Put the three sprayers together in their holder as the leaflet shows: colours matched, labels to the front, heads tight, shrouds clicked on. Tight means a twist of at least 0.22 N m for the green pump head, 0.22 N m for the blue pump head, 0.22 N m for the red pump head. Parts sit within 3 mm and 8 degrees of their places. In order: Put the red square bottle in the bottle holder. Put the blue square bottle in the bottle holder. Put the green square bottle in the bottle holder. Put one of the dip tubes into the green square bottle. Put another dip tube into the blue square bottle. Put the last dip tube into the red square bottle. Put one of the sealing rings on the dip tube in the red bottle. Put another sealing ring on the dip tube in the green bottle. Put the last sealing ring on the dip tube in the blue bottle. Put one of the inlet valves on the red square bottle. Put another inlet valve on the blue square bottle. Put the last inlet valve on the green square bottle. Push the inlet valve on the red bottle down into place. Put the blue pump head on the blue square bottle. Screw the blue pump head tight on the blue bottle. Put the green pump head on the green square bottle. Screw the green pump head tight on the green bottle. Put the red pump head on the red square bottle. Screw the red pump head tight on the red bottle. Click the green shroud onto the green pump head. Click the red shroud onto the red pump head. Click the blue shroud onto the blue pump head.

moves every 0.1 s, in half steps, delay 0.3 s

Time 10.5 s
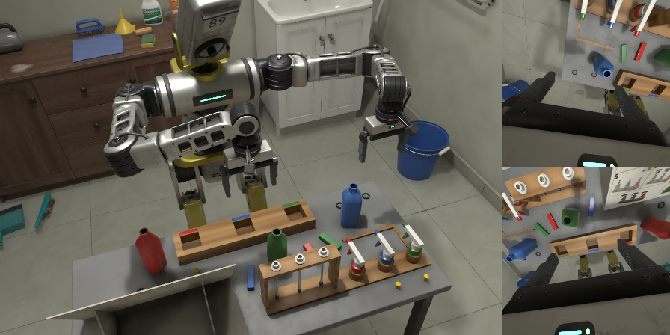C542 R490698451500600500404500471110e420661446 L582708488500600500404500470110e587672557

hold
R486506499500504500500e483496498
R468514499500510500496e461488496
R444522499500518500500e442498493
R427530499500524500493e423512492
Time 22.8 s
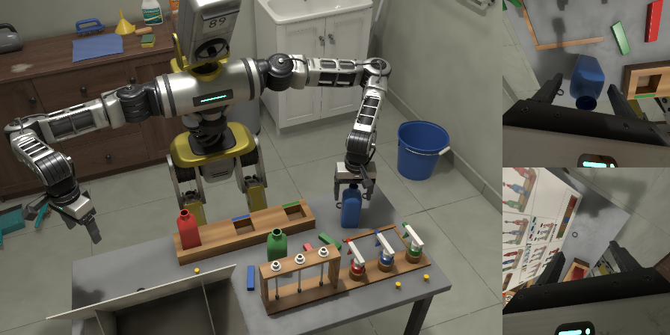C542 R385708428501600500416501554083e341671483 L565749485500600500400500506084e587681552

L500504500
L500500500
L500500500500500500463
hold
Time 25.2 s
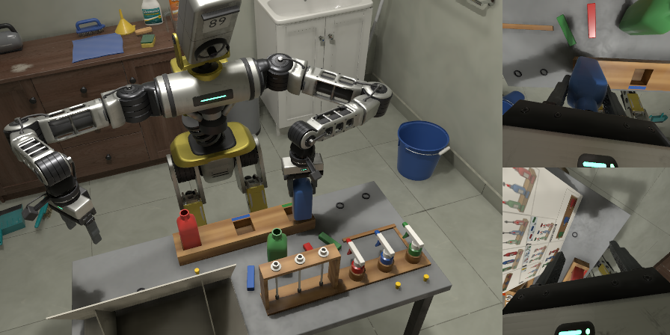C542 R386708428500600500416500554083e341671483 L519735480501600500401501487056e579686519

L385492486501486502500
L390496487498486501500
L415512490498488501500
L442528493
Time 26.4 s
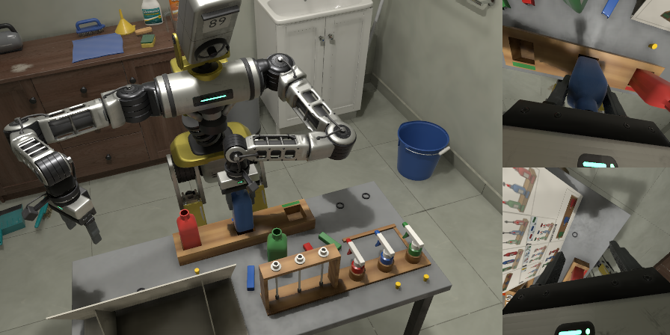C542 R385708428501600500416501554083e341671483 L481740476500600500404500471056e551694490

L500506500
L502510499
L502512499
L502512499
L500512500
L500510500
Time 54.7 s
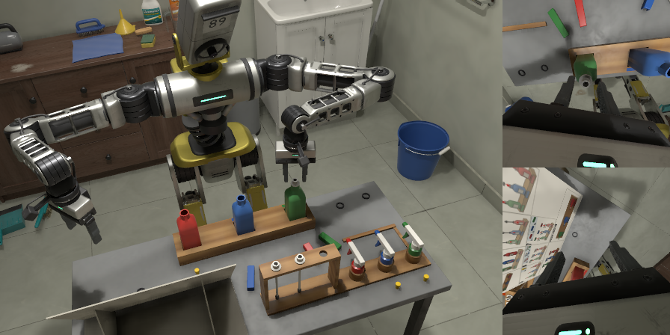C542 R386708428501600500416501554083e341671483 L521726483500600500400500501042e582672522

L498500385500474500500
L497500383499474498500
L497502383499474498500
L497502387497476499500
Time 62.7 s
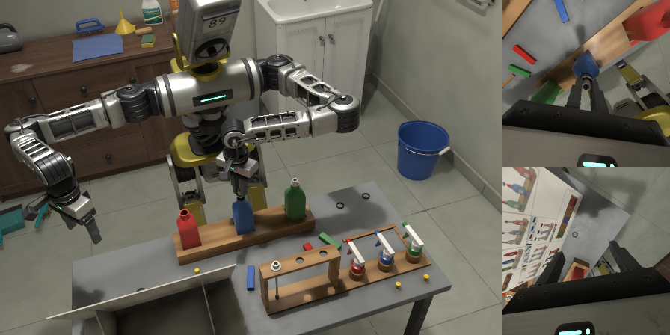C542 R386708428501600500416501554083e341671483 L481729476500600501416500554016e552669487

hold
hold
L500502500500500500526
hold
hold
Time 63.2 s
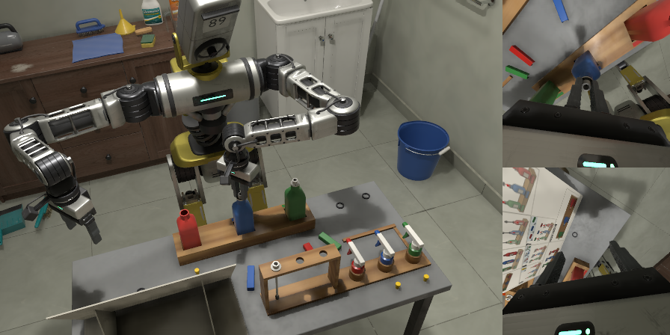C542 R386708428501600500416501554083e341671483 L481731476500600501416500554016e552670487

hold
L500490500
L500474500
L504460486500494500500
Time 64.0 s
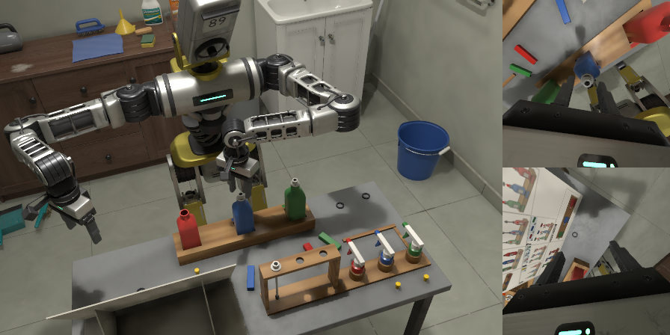C542 R386708428501600500416501554083e341671483 L482723473500600500413500550042e552667487

L545510391500454500500e496504497
L543512392497454499500e486502492
L542510390497454499500e476504486
L542510394499456498500e466508480
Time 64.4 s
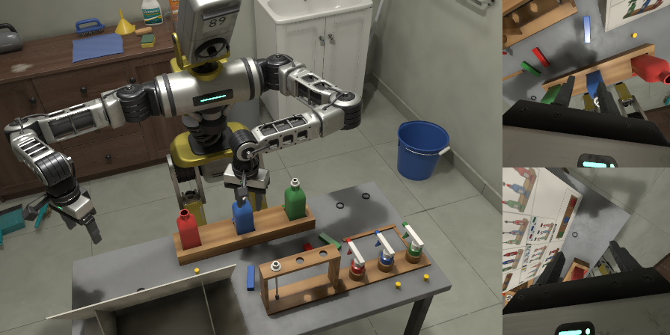C542 R386708428500600500416501554083e341671483 L490723452500600501402500522042e553667488

L539510401499458498500e462508480
L532510414497464499500e459506479
L528508430497470499500
L520506450497478499500
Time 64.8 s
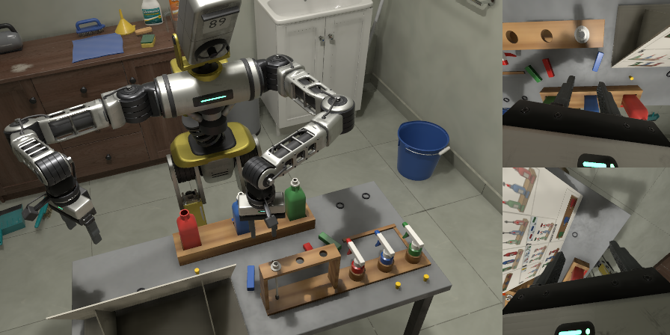C542 R386708428500600500416501554083e341671482 L499725430500600501401501489042e546668484

L512504468498488501500
L506502481498494501500
L501500490499496498500
L502500495
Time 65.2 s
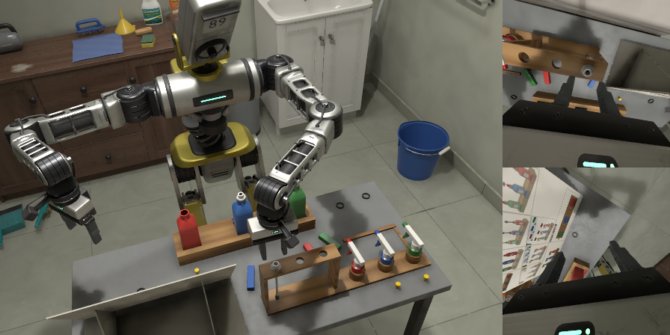C542 R386708428500600500416501554083e341671482 L503726418500600500404500472042e539670481

hold
hold
hold
L499510498500500500497
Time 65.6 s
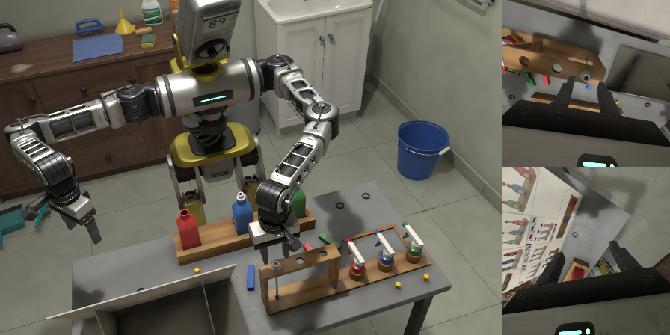C542 R386708428501600500416501554083e341671482 L504726417501600500404501471042e538670480

L501522497500500500487
L501532497
L502532499500500500493
L500526500
L500518500
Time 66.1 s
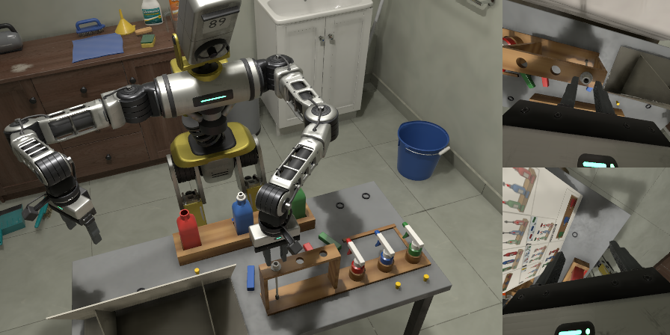C542 R386708428501600500416501554083e341671482 L504731416501600500404501471022e537672480

hold
hold
hold
L500500500500500500497
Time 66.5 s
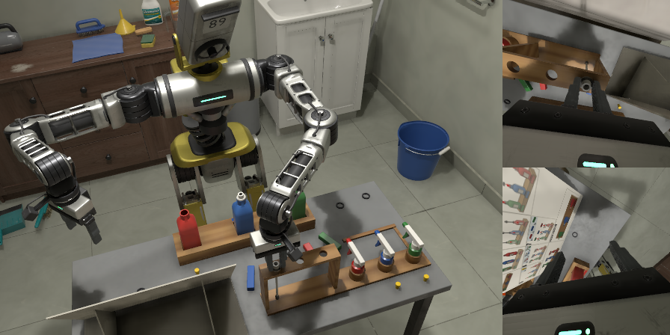C542 R386708428501600500416501554083e341671482 L504734416501600500404501471022e537674480

L500500500500500500509
L500500500500500500497
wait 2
L500500500500500500497
hold
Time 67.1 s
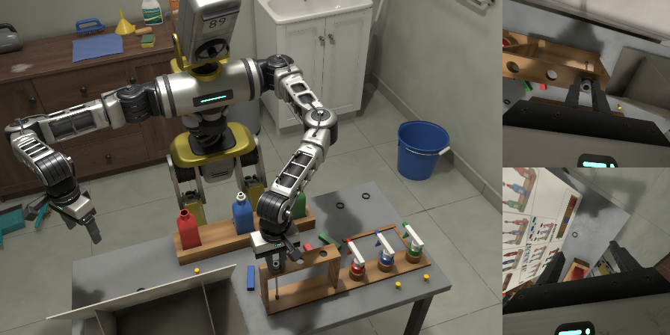C542 R386708428501600500416501554083e341671482 L504734416501600500404501471018e537674480

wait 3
L500480500
L500458500
L500434500
L500420500e496454502
L500408500
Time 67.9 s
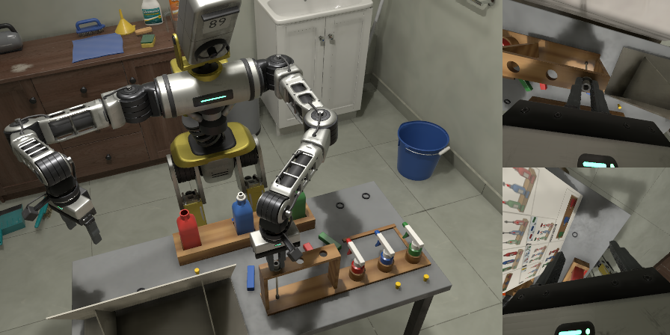C542 R386708428501600500416501554083e341671482 L504731416501600500404501471017e537672480

L498406501
L500408500
L499410503
L487414509500506500500
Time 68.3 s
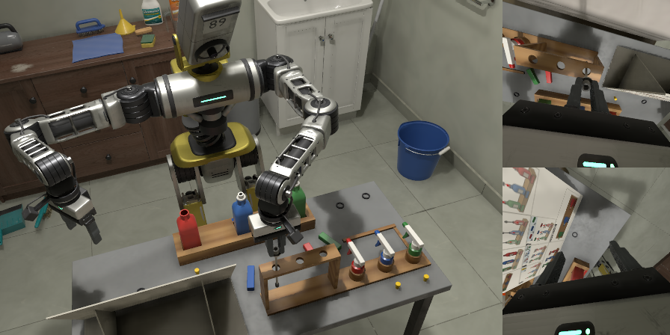C542 R386708428501600500416501554083e341672482 L504711416501600500404501471017e536662480

L467422523500516500500
L440452544500528500500e499468507
L414482563501540502500e506482506
L403500572501546502500e501494502
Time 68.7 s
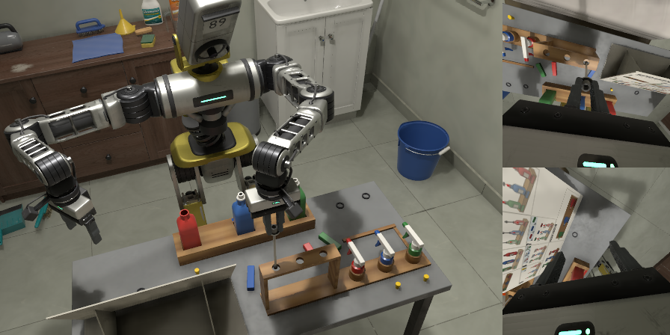C542 R386708428501600500416501554083e341672482 L502694418500600500404500474017e533654481

L399504574500548500500e486498496
L397504575500546500500e476498493
L397504575503546501500e464496492
L399504574503548501500
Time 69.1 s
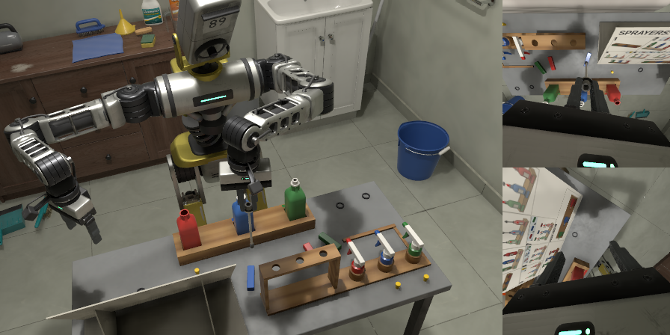C542 R386708428501600500416501554083e341671482 L481690433500600499400500508017e532651482

L399502574501548502500
L403502572501544502500
L410502568501542502500
L423502556500536500500
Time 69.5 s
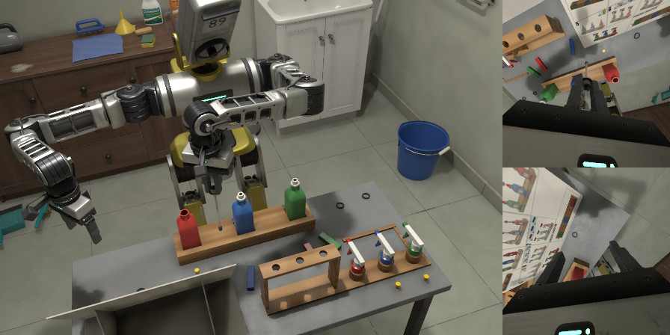C542 R386708428500600500416500554083e341671482 L462691447500600500407500538017e523650480

L439502543500528500500e455484504
L461502528500518500500e473478508
L477502517501510502500e485482506
L490502508501506502500
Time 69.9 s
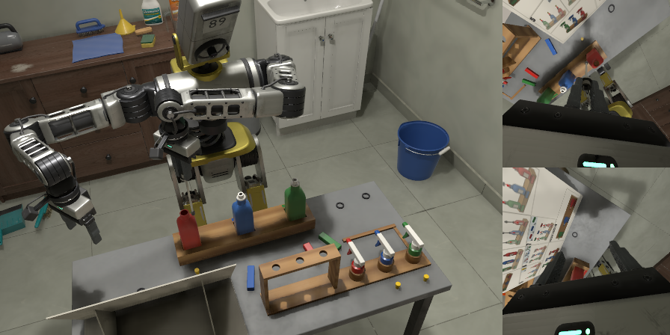C542 R386708428501600500416501554083e341671482 L444691461500600500422500562017e512649480

L496504502
hold
hold
hold
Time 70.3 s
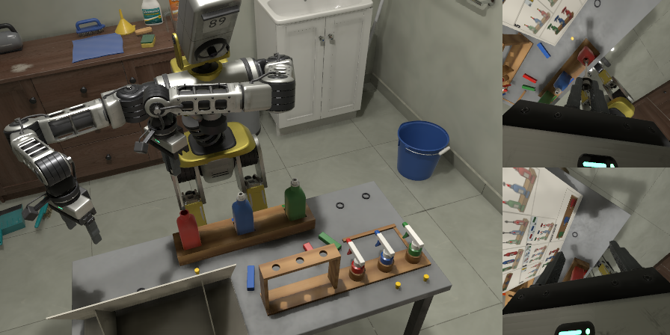C542 R386708428501600500416501554083e341671483 L440692464500600500427500568017e510647481

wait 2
L501512497
L502528495
L503542496
L500552500
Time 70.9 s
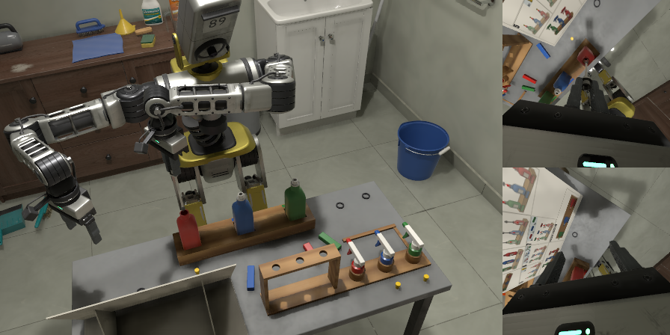C542 R386708428501600500416501554083e341671483 L440694464500600500427500568017e510648480

L500566500
L499576503
L501580502e502534492
L501580502e502528495
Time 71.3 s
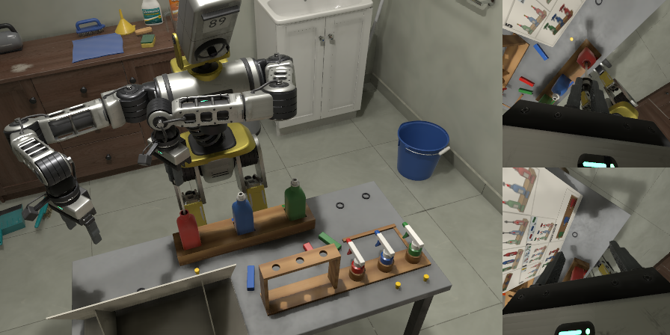C542 R386708428501600500416501554083e341671483 L440704463500600500427500568017e511653479

L499574503e502532495
L499564503
L501548502
L501534502
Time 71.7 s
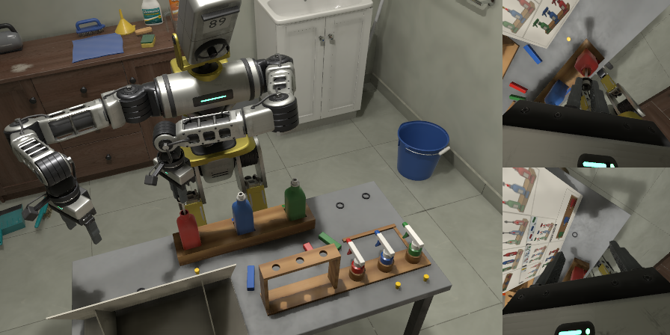C542 R386708428501600500416501554083e341671483 L440721464500600500427500568017e511661477

L500524500
L500518500
hold
hold
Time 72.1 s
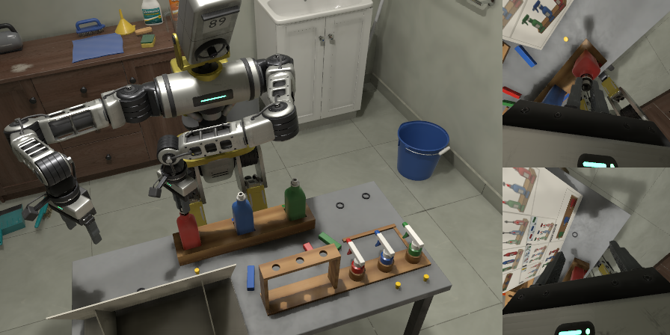C542 R386708428501600500416501554083e341671483 L440730464500600500427499568017e511665476

hold
R504516500500496500503 L500502500500500500526
R512534500500490500492 L500498500
R522560499500484500500 L500484500
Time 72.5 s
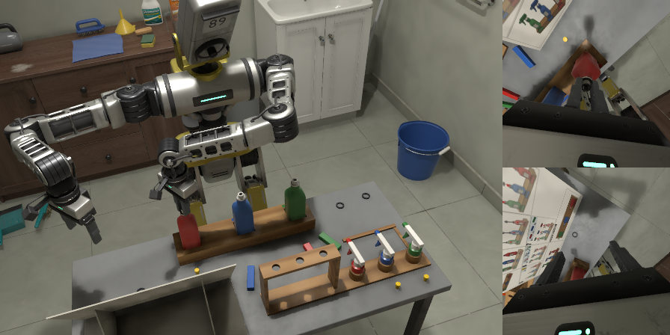C542 R386708428501600500416501554083e341671483 L440731464500600500427500568017e511666476

R529580498500480500485 L504464500
R534598500500476500500 L527452503500496500500
R537606500500472500493 L555450509500492500500
R541610500500470500500 L586462515500488500500e585468513
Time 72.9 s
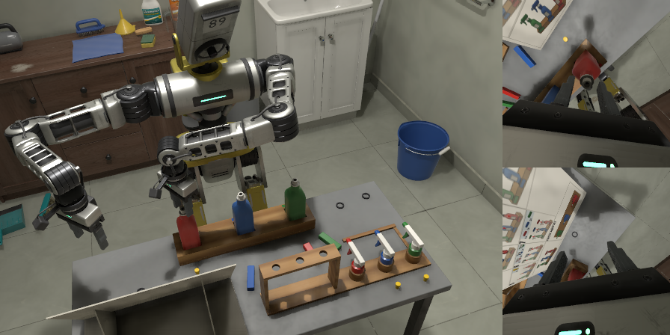C542 R390720428500600500411500545067e342673481 L441727464500600500427500568043e512664477

R540610498500472500493 L606478519502484499500
R538606499500472500500 L616488520502484499500
R534600500499474498496 L617490522502484499500
R528584501497478499500e523524476 L617490522500484500500
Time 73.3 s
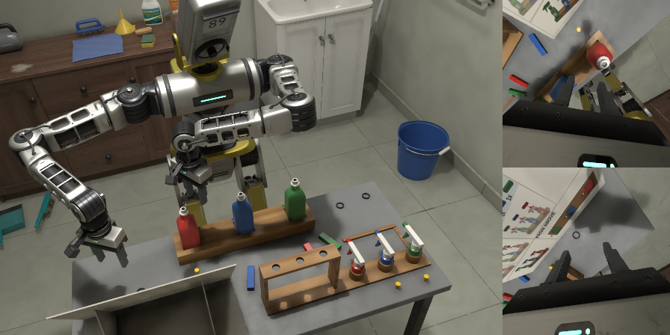C542 R398744428500600501403500525053e346678476 L457719467500600500421500562043e528658479

R522566499498484501500e523516476 L616490520500482500500
R515542499500488500500 L618490519502482499500
R509526500 L619490521501484497500e595498578
R504514500499496498500 L619490521501484497500e589498588
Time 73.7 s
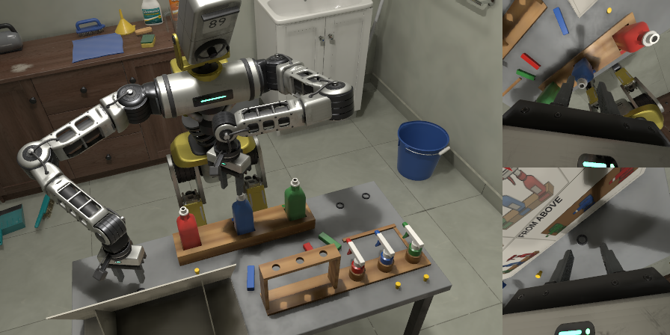C542 R404762428500600500400500509049e351684470 L482717471499600499414499552043e553658489

R503506501498498501503 L617490522502484499500
R500502500 L618490519502484499500
R500500500500500500496 L618490519502484499500
L616490520501482497500
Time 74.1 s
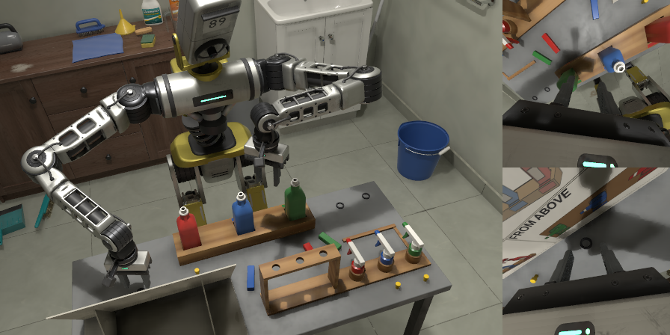C542 R406766427500600500400500505052e352685469 L507714475499600500409500541043e572658508

L616490520499482498500
L618490519499484498500e532516603
L619490521502484499500e520510594
L616490520502484499500
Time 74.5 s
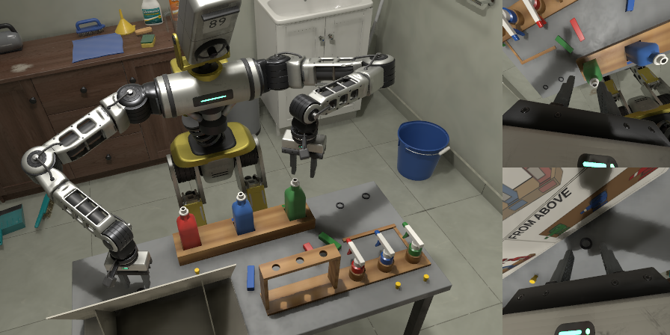C542 R406766427500600500400500505048e352685469 L535712480500600500404500527043e584662530

L616490520502484499500
L615490519501484497500
L608490518499484498500
L591492516499486498500
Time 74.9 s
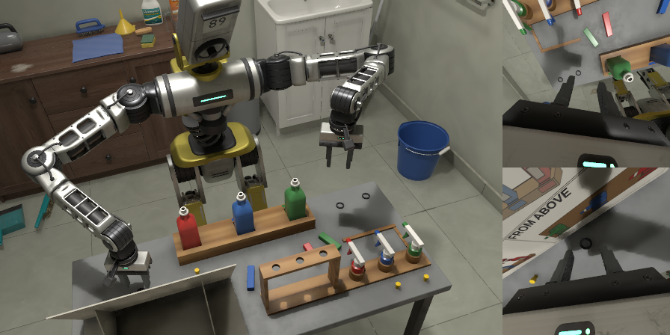C542 R406766427500600500400500505048e352685469 L557710484499600500402499517043e587666549

L573494512501490497500
L552496508502492499500
L532496505
L515498503
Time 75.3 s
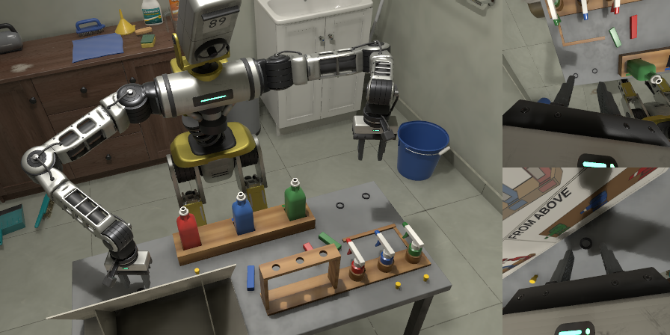C542 R406766427500600500400500505048e352685469 L577708487500600500400500507043e587668557

L504500500499498498500
hold
hold
R501512502
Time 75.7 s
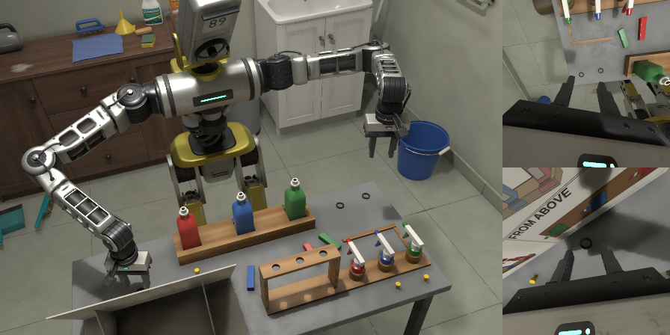C542 R406766427500600500400500505048e352685469 L582708488500600500400500505043e587669558

R503524501
R503534501
R502534499
R498528501
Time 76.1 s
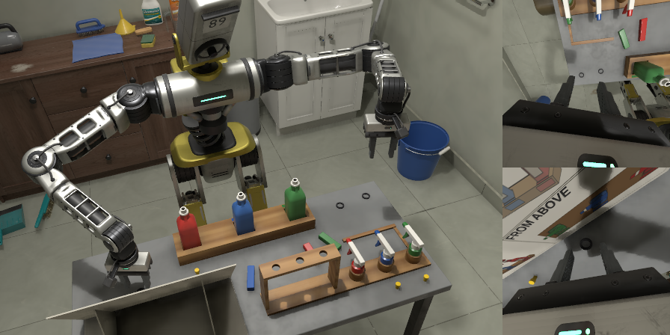C542 R406769428500600500400500505048e353686468 L582708488500600500400500505043e587669558

R500518500
R500510500
R500504500
hold
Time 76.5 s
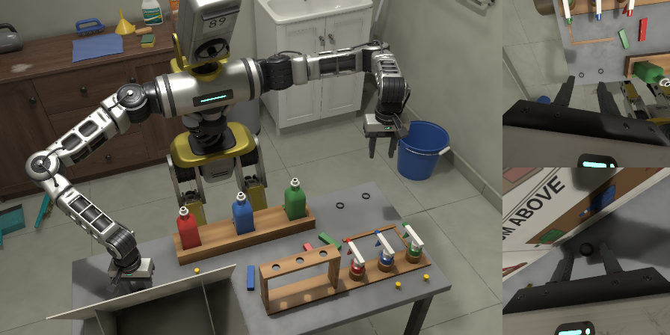C542 R406774428500600500400500505048e354688468 L582708488500600500400500505043e587669558

R500500500500500500475
hold
hold
hold
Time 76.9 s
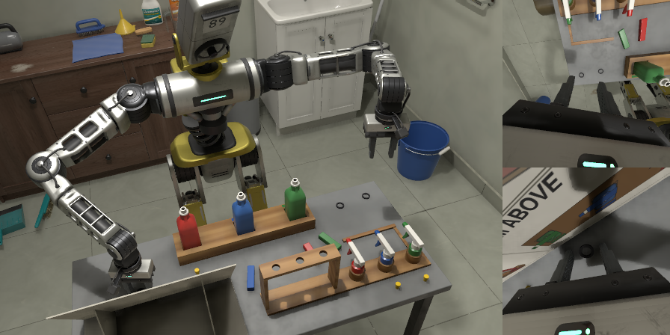C542 R406775428500600500400500505034e355689468 L582708488500600500400500505043e587669558

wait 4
R500482500
R500462500
R501434502
R505414504500498500500
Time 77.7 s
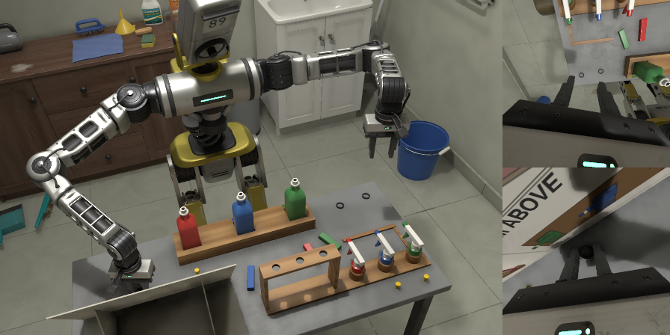C542 R406774428500600500400500505026e354688468 L582708488500600500400500505043e587669558

R515400515500492500500
R526396527500486500500
R540402540502478499500
R550412550503470501500
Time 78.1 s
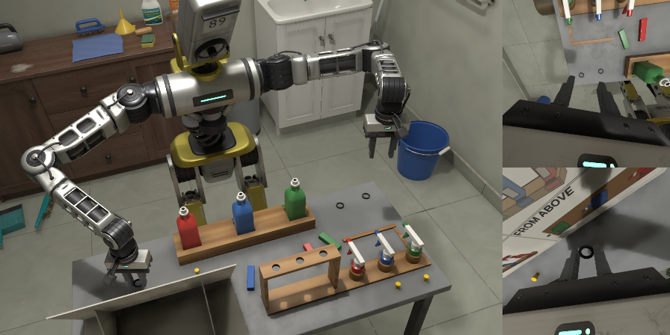C542 R407759428500600500400500504026e351683470 L582708488500600500400500505043e587669558

R563426561501464502500
R572436568500460500500
R574442571502460499500e536486462
R571444571502460499500e547478456
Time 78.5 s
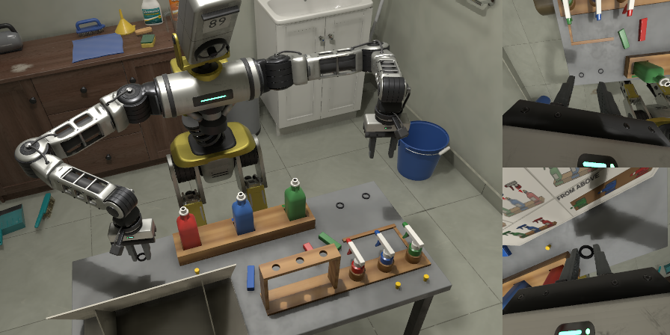C542 R418737439500600500402500482026e352679468 L582708488500600500400500505043e587669558

R569448567501462502500e555482451
R563454561500464500500
R550472550502472499500
R536492537502478499500
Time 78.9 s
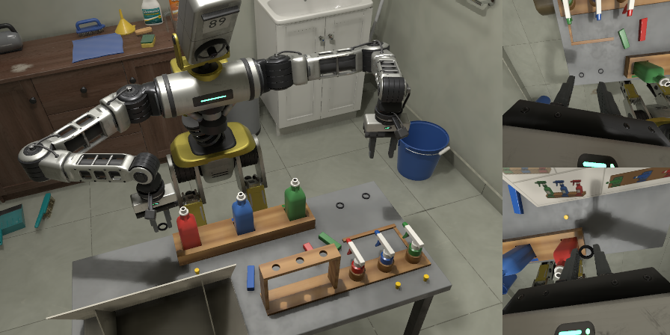C542 R431726452500600500410500457026e361675459 L582708488500600500400500505043e587669558

R522508520
R509516509500496500500
R501514502
R500508500
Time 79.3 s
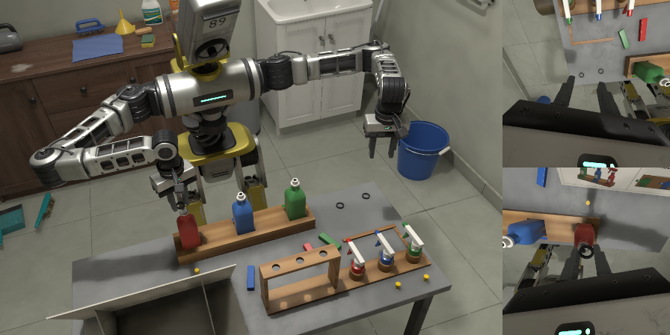C542 R441721462500600500420500440026e370674453 L582708488500600500400500505043e587669558

R500504500
hold
hold
R494508506
